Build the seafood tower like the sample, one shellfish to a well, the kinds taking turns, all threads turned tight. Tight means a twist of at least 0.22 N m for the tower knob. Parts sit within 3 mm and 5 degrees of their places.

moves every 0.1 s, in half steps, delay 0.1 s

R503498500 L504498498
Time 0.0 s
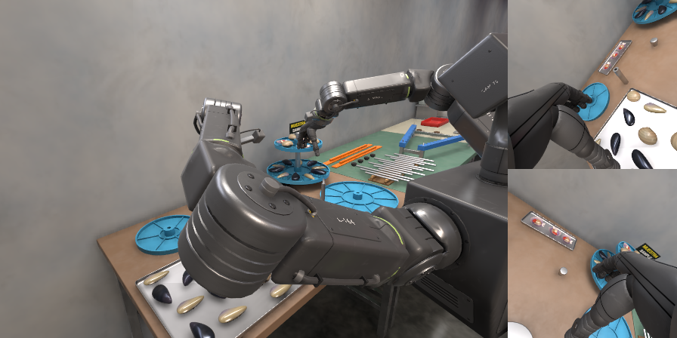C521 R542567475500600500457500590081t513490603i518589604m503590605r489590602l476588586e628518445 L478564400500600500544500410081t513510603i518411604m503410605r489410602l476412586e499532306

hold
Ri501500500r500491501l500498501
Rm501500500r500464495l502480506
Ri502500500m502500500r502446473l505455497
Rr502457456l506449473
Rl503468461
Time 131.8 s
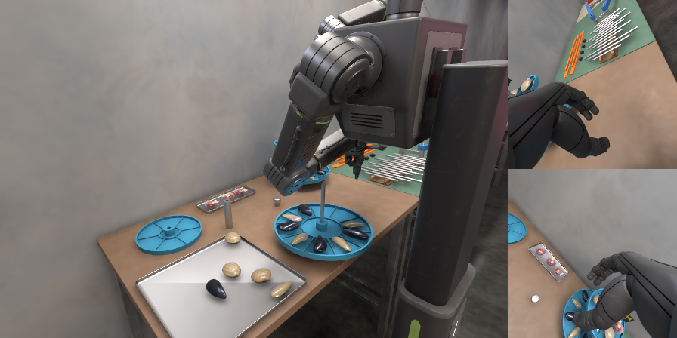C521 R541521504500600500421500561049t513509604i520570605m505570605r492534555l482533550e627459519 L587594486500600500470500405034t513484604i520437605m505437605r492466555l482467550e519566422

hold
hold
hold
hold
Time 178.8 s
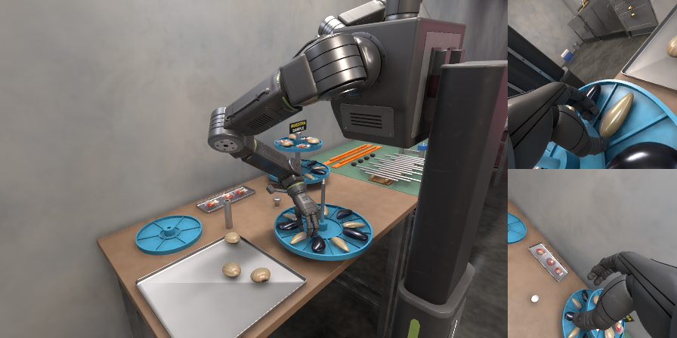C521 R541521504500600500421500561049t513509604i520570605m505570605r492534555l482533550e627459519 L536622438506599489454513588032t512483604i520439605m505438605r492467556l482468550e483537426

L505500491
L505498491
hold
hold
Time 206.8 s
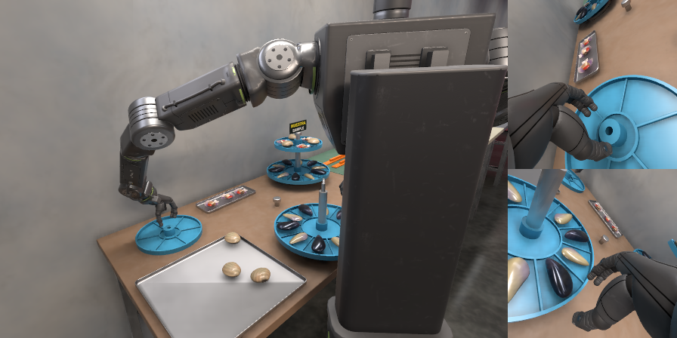C521 R584610473500600500412500548049t513509604i520570605m505570605r492534555l482533550e671532451 L418622464500600500459500409048t513491605i520430605m505430605r492466555l482467550e442527406

R587474498
R568480499
R544488500
hold
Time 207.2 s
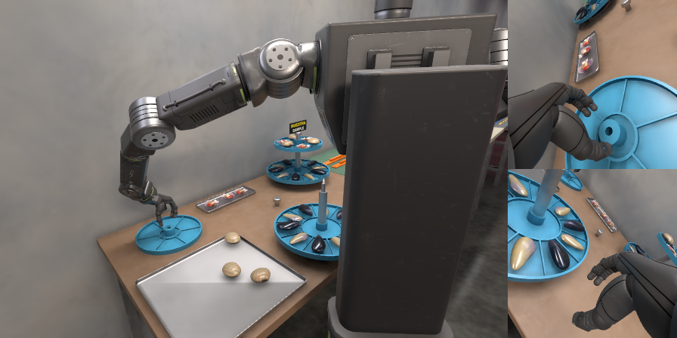C521 R599606473500600500412500548049t513509604i520570605m505570605r492534555l482533550e680523445 L418622464500600500459500409048t513491605i520430605m505430605r492466555l482467550e443527406

R508496499
hold
hold
hold
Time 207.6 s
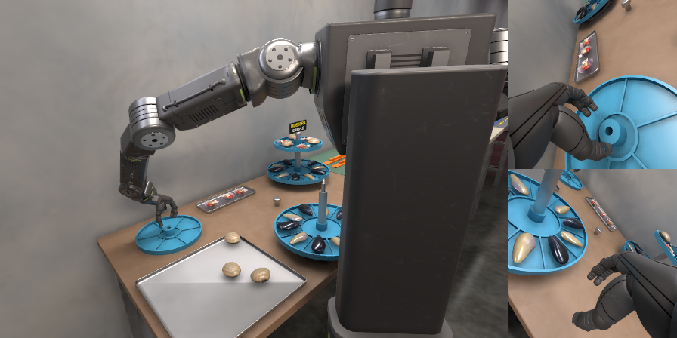C521 R601605474500600500412500548049t513509604i520570605m505570605r492534555l482533550e682521444 L418622464500600500459500409048t513491605i520430605m505430605r492466555l482467550e443527406

L503512497502486501500
L504528498502474501500e510526485
L504540498500468500500e518542481
L503544500500472500500
L501538498500482500500
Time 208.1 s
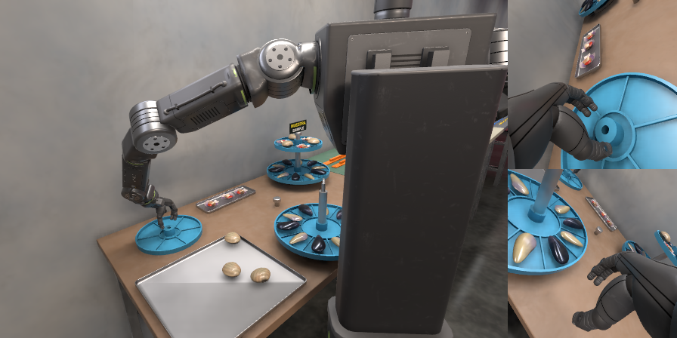C521 R601605474500600500412500548049t513509604i520570605m505570605r492534555l482533550e682521444 L418625464500600500468500405048t513491605i520430605m505430605r492466555l482467550e444529405

L501532498e520542498
L503520500e522542489
Le526546480
Le532550474
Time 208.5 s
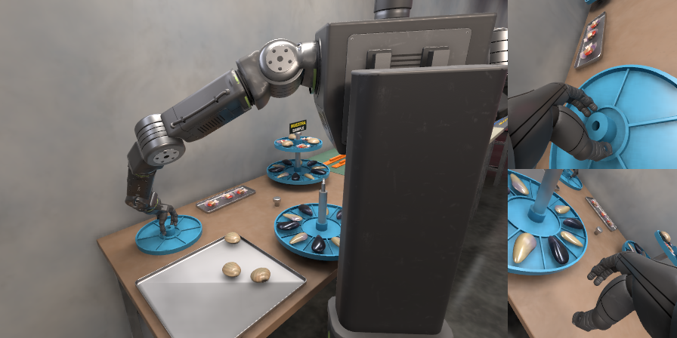C521 R601605474500600500412500548049t513509604i520570605m505570605r492534555l482533550e682521444 L418631464500600500476500403048t513491605i520430605m505430605r492466555l482467550e447536404

Le536554475
Le543560479
Le547564487
Le553566495
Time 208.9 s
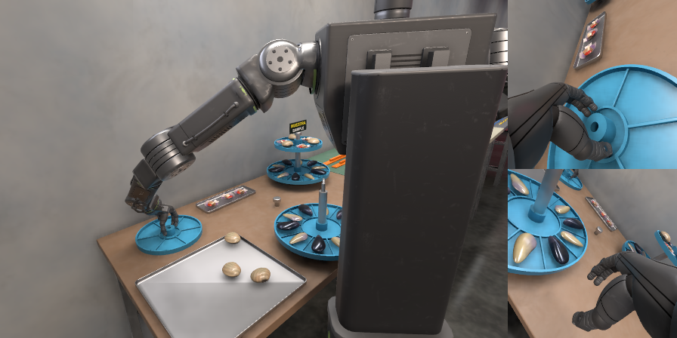C521 R601605474500600500412500548049t513509604i520570605m505570605r492534555l482533550e682521444 L419631465501600500476500403048t513491605i520430605m505430605r492466555l482467550e452545400

Le557566506
Le560566518
Le561562529
Lt500497500i500503500m500502500e561558539
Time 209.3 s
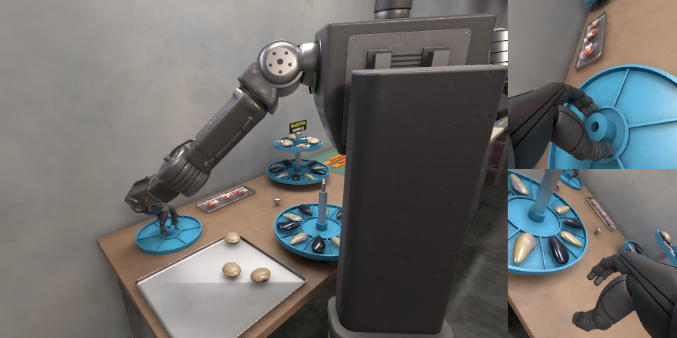C521 R601605474500600500412500548049t513509604i520570605m505570605r492534555l482533550e682521444 L418631465500600501476501403048t513491605i520430605m505430605r492466555l482467550e460555400

L501502496t500494500i500505500m500505500
Li500505500
L500502497t500495500i500505500m500505500
L500502497t500496500i500505500m500505500
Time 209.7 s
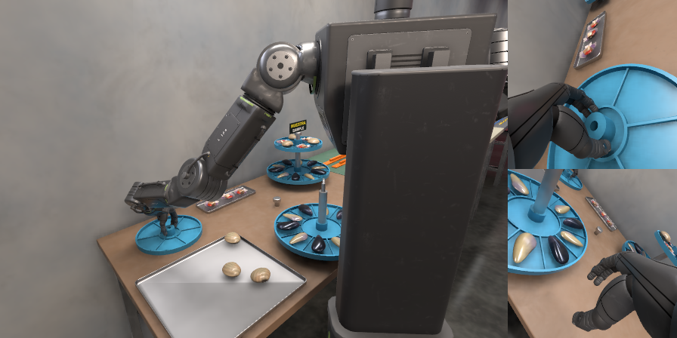C521 R601605474500600500412500548049t513509604i520570605m505570605r492534555l482533550e682521444 L418632464500600500476500403039t513486605i520434605m505434605r492466555l482467550e468562405

Lt500501500i500505500m500505500
L501502498i500505500m500505500
L501500498i500505500m500499500
L501498498t500494499i500501499m500501499
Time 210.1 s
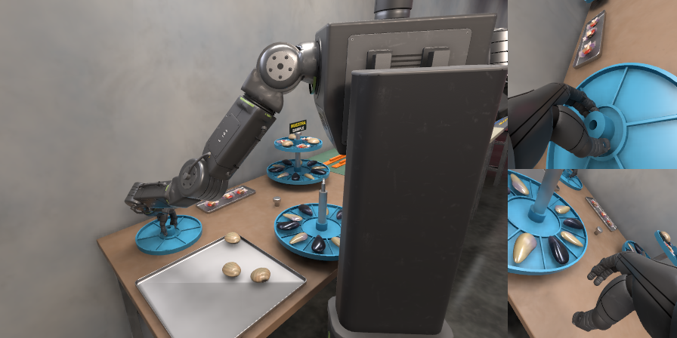C521 R601605474500600500412500548049t513509604i520570605m505570605r492534555l482533550e682521444 L418632464500600500476500403034t513486605i520440605m505439605r492466555l482467550e468562405

Lt501485497i499504498m500505498r500500498l500500498
L501498498t502478495i499507498m500509497
L501494498t502481496i499509499r500500498l501500498
L501488498t501482496i499510498m500509498r500500498l501499498e506504499
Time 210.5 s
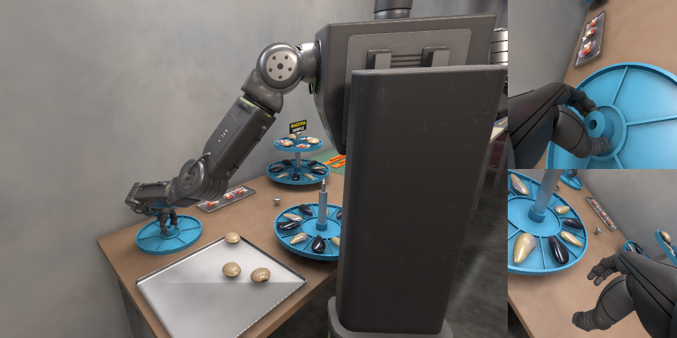C521 R601605474500600500412500548049t513509604i520570605m505570605r492534555l482533550e682521444 L418632464500600500476500403030t513483604i520440605m505440604r492466554l482467548e468562405

L501478498r500500498e505504494
L501466498t501481495i499511497m500510497r500500498l500500498e504502488
L506448499500508500500t502478494i498512497m500511496r500500498l500500498e496494476
L510430498502518501500t502481496i498510498m500509497r499500498e481480464
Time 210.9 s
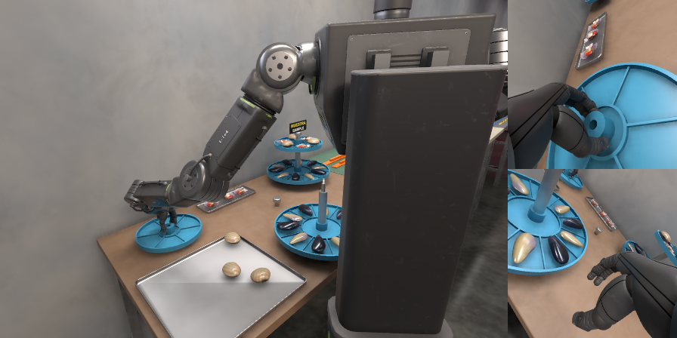C521 R601605474500600500412500548049t513509604i520570605m505570605r492534555l482533550e682521444 L418629464500600500476500403030t512483604i521441605m505440605r492466551l482466546e469563405

L518410500502530501500t502478494i498511497m499510496r499500498l500500498e462462448
L530396501502540501500t503476493i498513497m499512496r500500498e447442439
L550386505500548500500t503474492i498514496r500499498l500499499e438426437
L569380507501554498500l500499499e434414438
